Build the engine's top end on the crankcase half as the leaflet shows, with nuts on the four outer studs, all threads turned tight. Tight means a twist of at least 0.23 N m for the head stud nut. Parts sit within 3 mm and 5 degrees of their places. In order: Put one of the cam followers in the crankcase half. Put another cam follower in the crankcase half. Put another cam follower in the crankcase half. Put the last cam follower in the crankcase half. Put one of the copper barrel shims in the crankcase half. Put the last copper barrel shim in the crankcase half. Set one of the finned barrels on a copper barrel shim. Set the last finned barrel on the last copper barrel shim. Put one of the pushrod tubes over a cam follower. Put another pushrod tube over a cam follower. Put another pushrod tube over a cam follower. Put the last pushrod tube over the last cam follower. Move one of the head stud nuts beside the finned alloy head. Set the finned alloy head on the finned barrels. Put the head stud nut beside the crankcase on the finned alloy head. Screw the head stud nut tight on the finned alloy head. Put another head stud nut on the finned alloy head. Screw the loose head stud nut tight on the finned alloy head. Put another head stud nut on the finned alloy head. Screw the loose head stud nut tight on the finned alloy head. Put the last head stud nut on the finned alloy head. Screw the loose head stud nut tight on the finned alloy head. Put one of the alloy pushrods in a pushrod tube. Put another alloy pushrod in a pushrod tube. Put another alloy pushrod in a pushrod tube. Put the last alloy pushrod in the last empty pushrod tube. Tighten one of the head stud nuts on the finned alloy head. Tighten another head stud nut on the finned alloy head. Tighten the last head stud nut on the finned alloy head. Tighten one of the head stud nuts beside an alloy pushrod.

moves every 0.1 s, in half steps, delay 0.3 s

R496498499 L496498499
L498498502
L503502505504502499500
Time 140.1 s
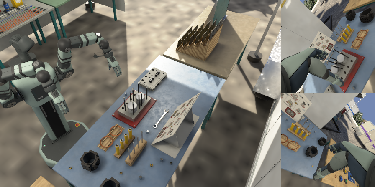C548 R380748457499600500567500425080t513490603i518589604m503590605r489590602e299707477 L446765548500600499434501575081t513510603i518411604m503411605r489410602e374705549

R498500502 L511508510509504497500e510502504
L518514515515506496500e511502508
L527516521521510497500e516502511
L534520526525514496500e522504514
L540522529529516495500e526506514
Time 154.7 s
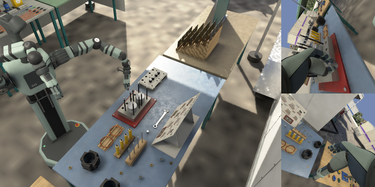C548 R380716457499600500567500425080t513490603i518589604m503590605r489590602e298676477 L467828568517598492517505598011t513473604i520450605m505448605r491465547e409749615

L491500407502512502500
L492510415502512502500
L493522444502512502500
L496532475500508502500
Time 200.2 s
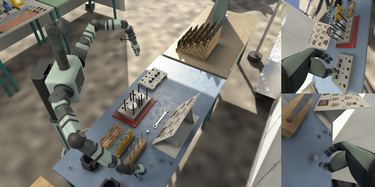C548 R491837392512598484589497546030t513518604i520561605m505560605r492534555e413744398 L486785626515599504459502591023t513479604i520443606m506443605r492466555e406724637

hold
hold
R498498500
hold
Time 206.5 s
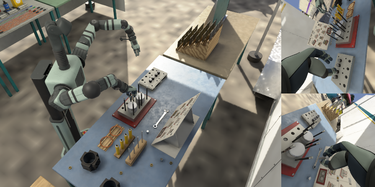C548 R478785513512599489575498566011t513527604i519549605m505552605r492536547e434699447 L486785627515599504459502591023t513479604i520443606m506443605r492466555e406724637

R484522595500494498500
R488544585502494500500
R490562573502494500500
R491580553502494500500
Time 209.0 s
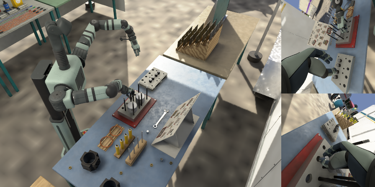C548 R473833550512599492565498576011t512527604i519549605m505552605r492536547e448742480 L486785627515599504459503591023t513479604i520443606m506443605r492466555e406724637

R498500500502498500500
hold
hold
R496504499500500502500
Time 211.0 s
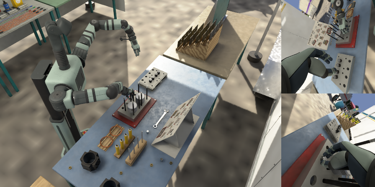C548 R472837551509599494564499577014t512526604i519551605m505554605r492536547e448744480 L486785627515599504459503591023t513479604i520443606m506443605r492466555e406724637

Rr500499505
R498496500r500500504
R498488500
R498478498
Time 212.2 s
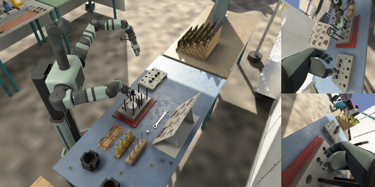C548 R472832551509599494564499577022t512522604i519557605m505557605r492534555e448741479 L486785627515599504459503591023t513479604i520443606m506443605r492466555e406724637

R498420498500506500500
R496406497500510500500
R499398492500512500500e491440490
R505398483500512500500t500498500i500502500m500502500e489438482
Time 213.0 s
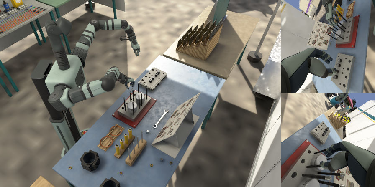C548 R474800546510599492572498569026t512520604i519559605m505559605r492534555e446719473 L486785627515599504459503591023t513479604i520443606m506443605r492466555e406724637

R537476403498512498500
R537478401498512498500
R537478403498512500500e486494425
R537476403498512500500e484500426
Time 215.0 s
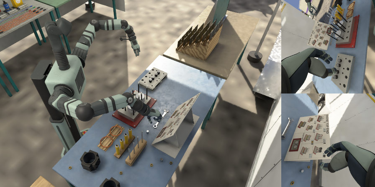C548 R516772442509598484595497531030t512518604i519561605m505561605r492534555e426712417 L486785627515599504459503591023t513479604i520443606m506443605r492466555e406724637

R524486431498508500500
R516488454498506498500
R506492475
hold
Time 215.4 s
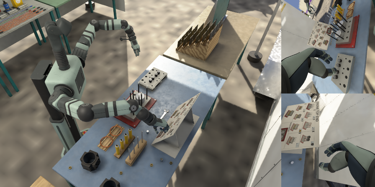C548 R524768423508598483597496524030t512518604i519561605m505561605r492534555e428714419 L486785626515599504459502591023t513479604i520443606m506443605r492466555e406724637

hold
R496500499
hold
hold
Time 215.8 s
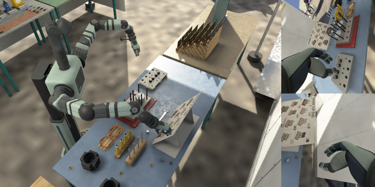C548 R525767420508598482597496522030t512518604i519561605m505561605r492534555e429714419 L486785627515599504459503591023t513479604i520443606m506443605r492466555e406724637

hold
R496500499
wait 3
R498510498e506514503 L496508497e504506499
R498526500e506530503 L496524497e504522499
R496540499e504540503 L496538499e504536499
R496548497e504546503 L498546500e504542499
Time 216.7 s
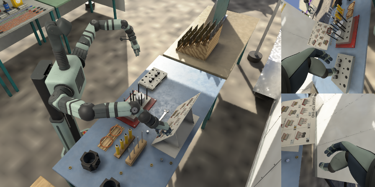C548 R525767420508598482597496522030t512518604i519561605m505561605r492534555e429715419 L486785626515599504459503591023t513479604i520443606m506443605r492466555e406725637

R496546497e504546503 L498546498e504544499
R496544499e506546503 L496544497e504544499
R496540499e505544505 L496540499e504540499
R496538497e505544505 L496534499e504538499
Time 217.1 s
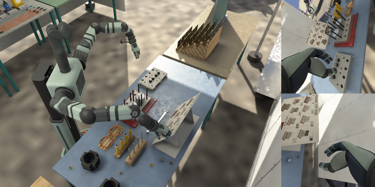C548 R525777420508598482598496522030t512518604i519561605m505561605r492534555e429724419 L486794627515599504459502591023t513479604i520443606m506443605r492466555e406734637

R498528498e505538507 L496526497e503534496
R498514498e505524507 L496512497e503520496
hold
hold
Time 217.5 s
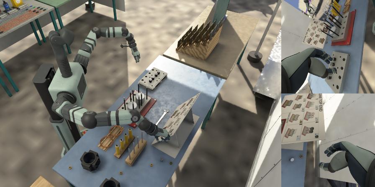C548 R525786420508598482597496522030t512518604i519561605m505561605r492534555e429733419 L486803627515599504459503591023t513479604i520443606m506443605r492466555e406743637

L496500499
R496502499
hold
R502518502
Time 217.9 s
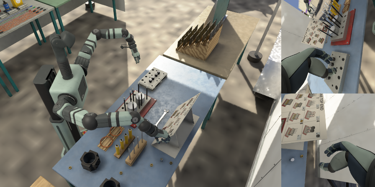C548 R525787420508598482597496522030t512518604i519561605m505561605r492534555e429734419 L486804626515599504459503591023t513479604i520443606m506443605r492466555e406744637

R507542505
R511566510500498500500
R512584510
R509594508
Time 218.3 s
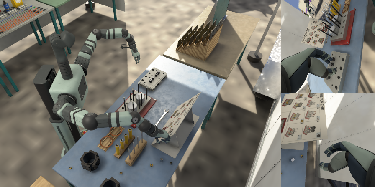C548 R525790420508598482598496522030t512518604i519561605m505561605r492534555e430736419 L486804627515599504459503591023t513479604i520443606m506443605r492466555e406744637

R502598502
R498598500500498498500
R496598497
R496594497500498500500
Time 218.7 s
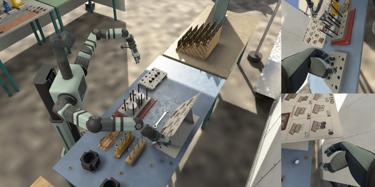C548 R528809423508598482597496523030t512518604i519561605m505561605r492534555e434746419 L486805627515599504459502591023t513479604i520443606m506443605r492466555e406744637

R496588499e511562506
R496570499e509556506
R496552499e510536512
R496526499
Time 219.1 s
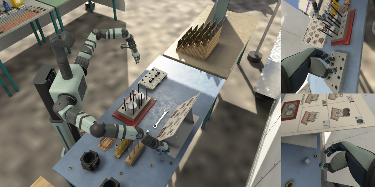C548 R528830423508598482597497524030t512518604i519561605m505561605r492534555e437758420 L486804626515599504459503591023t513479604i520443606m506443605r492466555e406744637

R496506499
hold
hold
R496504499502508500500
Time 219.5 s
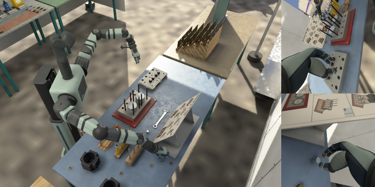C548 R528840423508598482597496524030t512518604i519561605m505561605r492534555e437762421 L486805627515599504459503591023t513479604i520443606m506443605r492466555e406744637

R492512499502516500500
R492518499502518500500
R492522499502516500500
R494528499
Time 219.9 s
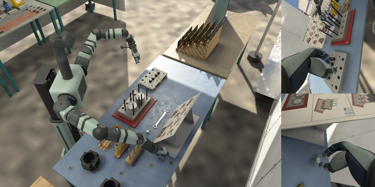C548 R528841423507598483598496520030t512518604i519561605m505561605r492534555e437763421 L486805627515599504459503591023t513479604i520443606m506443605r492466555e406744637

R496532499
R496520497
hold
hold
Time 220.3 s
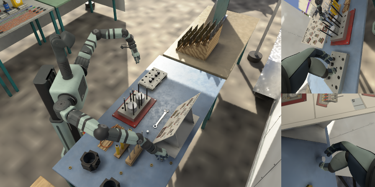C548 R527847423505598483599497511030t512518604i519561605m505561605r492534555e438767423 L486805627515599504459503591023t513479604i520443606m506443605r492466555e406744637

R498498500t501502500i500498500m500498500
Rt501506500i500495500m500494500
Rt500509500i500492500m500491500
Rt500504500i500495500m500495500
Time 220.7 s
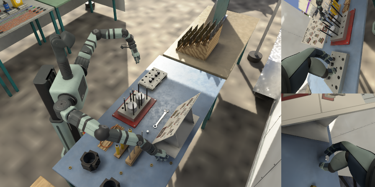C548 R527848422505598483599497511030t512518604i519561605m505560605r492534555e438767423 L486805627515599504459503591023t513479604i520443606m506443605r492466555e406744637

Rt500504500i500495500m500494500
Rt500504500i500495500
hold
Rt500502499i500499499m500498498
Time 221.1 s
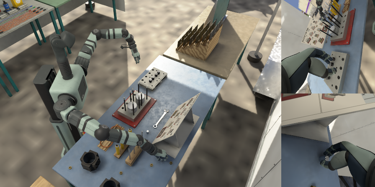C548 R527849423505598483599497511016t513525604i519554605m505553606r492534555e438767423 L486805627515599504459503591023t513479604i520443606m506443605r492466555e406744637

Rt501506498i500498499m500496498r500500499
Rt501509497m500495497r500500497
Rt500507498m500496498
R496488499t500507498i499497499m500495498
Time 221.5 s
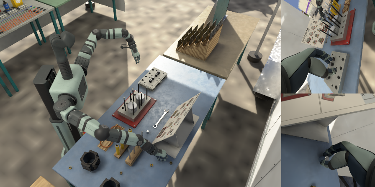C548 R527849423505598483599497511013t513526604i520551605m505552605r492534555e438767423 L486805627515599504459503591023t513479604i520443606m506443605r492466555e406744637

R496478499r500500498
R498474498r500500498
R498478498
R498486498r500500498
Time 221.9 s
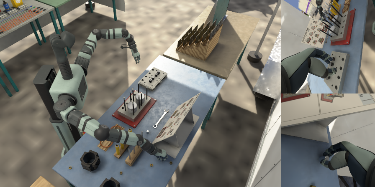C548 R527846423505598483599496511012t513527604i519550605m505552605r492534552e438766422 L486805627515599504459502591023t513479604i520443606m506443605r492466555e406744637

hold
R496498499
Rr500501498
hold
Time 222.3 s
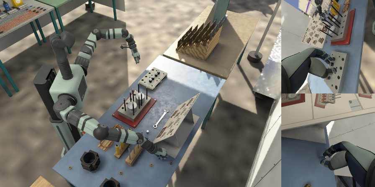C548 R527844422505598483599497511012t513527604i519550605m505552605r492534550e438764422 L486805627515599504459503591023t513479604i520443606m506443605r492466555e406744637

hold
hold
R498498500
hold
R498498500
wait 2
R498470498
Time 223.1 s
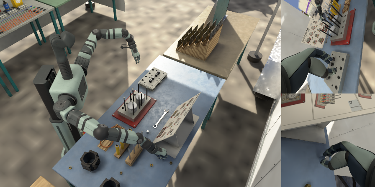C548 R527843423505598483599497511012t513527604i519550605m505552605r492535548e438764422 L486805627515599504459503591023t513479604i520443606m506443605r492466555e406744637

R498440498500496500500
R498416498502494500500t499508498i500498499r500501500
R496402501502492500500t499507498e488454488
R493394507500490500500
R487398518502490500500t499508497m500494498
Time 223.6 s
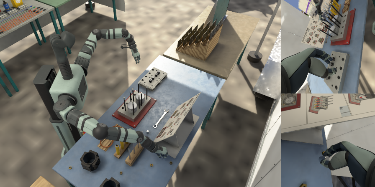C548 R527835422506598483599497513012t513527604i519550605m505551605r492535548e436757420 L486805627515599504459502591023t513479604i520443606m506443605r492466555e406744637

R479402531502490500500t499509497i500497499
R470410544500488500500t500510497i500496499m499493498r500501499
R460422556500488502500
R452436567502490502500
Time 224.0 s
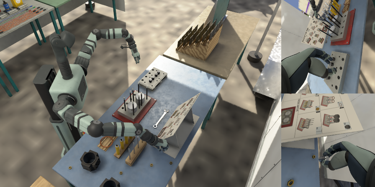C548 R525813426507599485598496520011t513527604i520550605m506552605r492536548e431744417 L486805626515599504459502591023t513479604i520443606m506443605r492466555e406744637

R447452576502490500500i499498499m500493497
R444466582502490500500e485480495
R441476585502490500500e492484501
R441482585502490502500e498482510
